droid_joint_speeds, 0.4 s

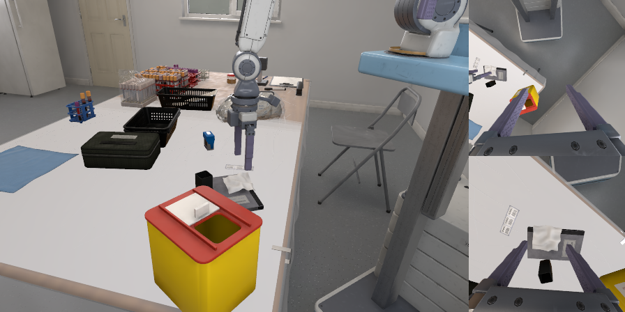R joints 31 58 112 -1 11 -16, 608 -385 96, -1 0 -100, 25 97 0, 80. L joints -23 7 107 0 65 23, 608 43 464, 0 0 -100, 0 100 0, 80. Torso joints 824. Camera 1004 221 457, -47 -77 -44, -86 51 3

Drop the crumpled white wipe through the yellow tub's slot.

[-0.02, 0.27, -0.22, -0.02, -0.06, 0.10, 0.00, 0.00, 0.00, 0.00, 0.00, 0.00, 0.00, 0.00, 0.000]
